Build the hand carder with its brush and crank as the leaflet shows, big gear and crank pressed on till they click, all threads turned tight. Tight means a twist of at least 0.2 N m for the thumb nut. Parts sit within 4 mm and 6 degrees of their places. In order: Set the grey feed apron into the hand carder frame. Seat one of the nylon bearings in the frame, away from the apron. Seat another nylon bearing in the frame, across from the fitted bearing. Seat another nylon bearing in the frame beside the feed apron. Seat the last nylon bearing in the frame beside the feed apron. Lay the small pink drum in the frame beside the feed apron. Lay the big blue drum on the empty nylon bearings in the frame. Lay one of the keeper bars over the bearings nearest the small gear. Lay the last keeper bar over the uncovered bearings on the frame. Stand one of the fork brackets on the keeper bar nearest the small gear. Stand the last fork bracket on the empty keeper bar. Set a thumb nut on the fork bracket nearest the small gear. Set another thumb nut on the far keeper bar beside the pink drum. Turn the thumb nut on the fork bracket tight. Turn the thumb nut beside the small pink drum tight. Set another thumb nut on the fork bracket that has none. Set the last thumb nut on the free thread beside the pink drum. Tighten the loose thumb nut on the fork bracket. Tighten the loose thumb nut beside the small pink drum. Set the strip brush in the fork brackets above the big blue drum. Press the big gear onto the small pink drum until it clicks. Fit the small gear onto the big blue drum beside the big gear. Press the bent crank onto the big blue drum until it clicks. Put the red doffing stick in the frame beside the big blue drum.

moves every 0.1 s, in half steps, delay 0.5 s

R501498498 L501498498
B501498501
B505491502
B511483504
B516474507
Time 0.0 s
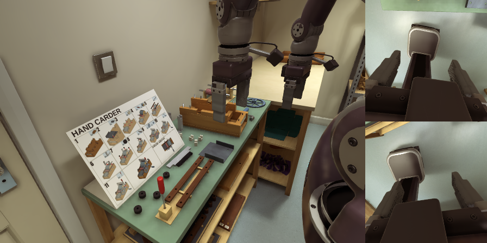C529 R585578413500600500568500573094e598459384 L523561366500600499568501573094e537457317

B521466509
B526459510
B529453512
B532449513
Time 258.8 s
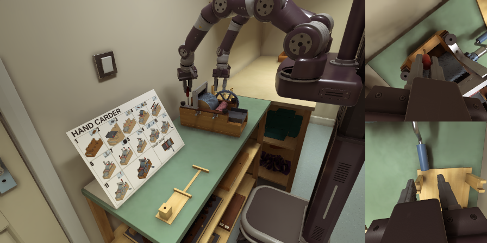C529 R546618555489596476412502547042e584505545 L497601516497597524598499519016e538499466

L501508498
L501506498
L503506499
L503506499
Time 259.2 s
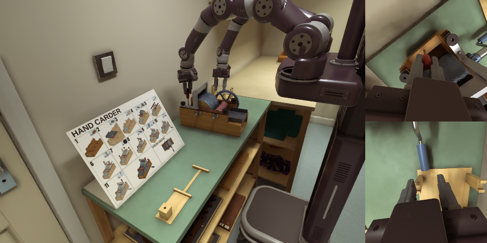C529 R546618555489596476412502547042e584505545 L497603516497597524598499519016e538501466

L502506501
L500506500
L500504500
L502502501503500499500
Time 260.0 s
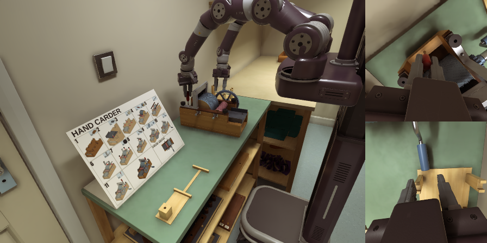C529 R546618555489596476412501547042e584505545 L497607516497597524598499519016e537504467

R536444475
R545434468500500500508 L503500497500500500510
R546430466 L503500497500500500505
R542434469
R536446475 L501498498
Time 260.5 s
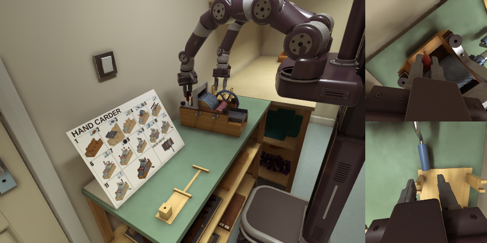C529 R547617555489596476412501547042e584504545 L497607517497597525598498519017e537505467

R524462482
R513480488
L501498498500500500514
R503498499
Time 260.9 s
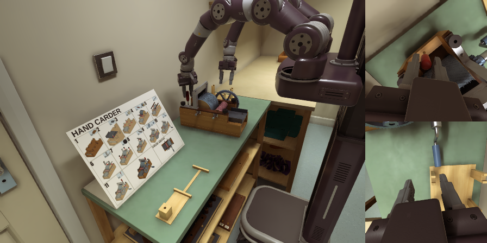C529 R555604549488597477412500548050e590489541 L497608517497597525598498519022e537505467

hold
L503498499
hold
hold
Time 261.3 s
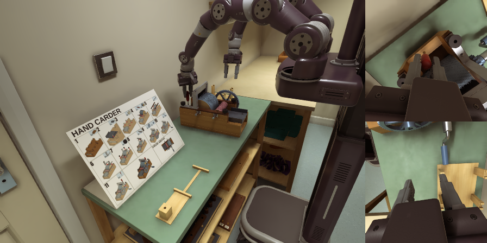C529 R561596546488597477412501548050e595480537 L497608517497597525598498519022e537505467

L501494498
L501476498
L501454496
L507434494
L516422487500500500514
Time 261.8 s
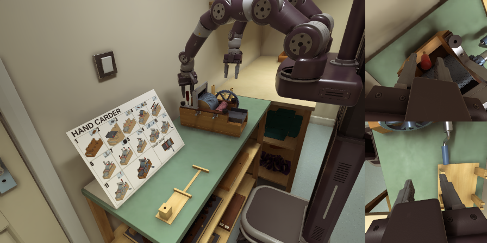C529 R561596546489596476412501548050e595480537 L497608517497597525598498519036e537505467

L533416476
L547418467
L553424465
L548432465
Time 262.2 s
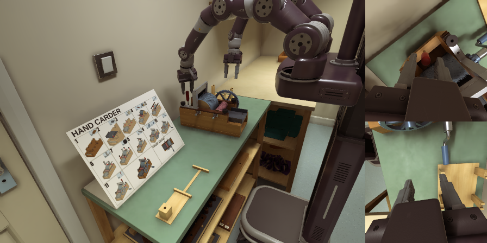C529 R561596546489596476412501548050e595480537 L497601516497597525598498519036e538501466

L536446473
L527462481
L515482489
L506494496
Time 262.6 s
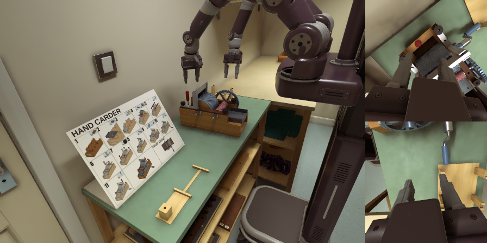C529 R561596546489596476412501548050e595480537 L505584512496597525598499519050e544486461

hold
hold
hold
hold
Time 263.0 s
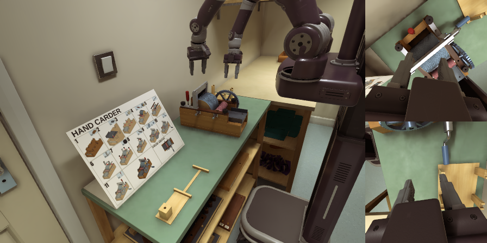C529 R561596546489596476412501548050e595480537 L512574507496597525598499519050e552475455

hold
hold
L501498498
hold
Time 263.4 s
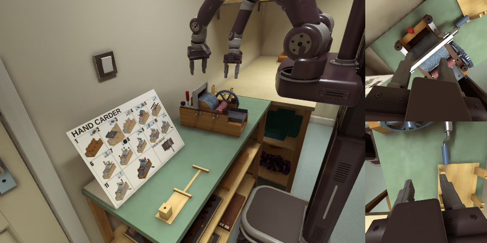C529 R561596546489596476412501548050e595480537 L512574507497597525598498519050e552474454

hold
hold
hold
hold
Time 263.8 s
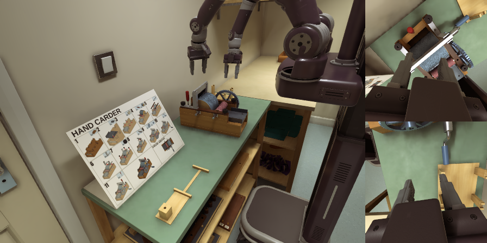C529 R561596546489596476412501548050e595480537 L512574507497597525598498519050e552474454

hold
hold
hold
hold
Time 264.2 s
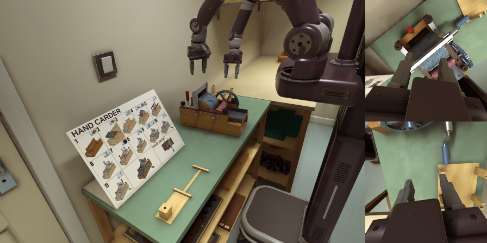C529 R561596546489596476412501548050e595480537 L512574507497597525598498519050e552474454

done
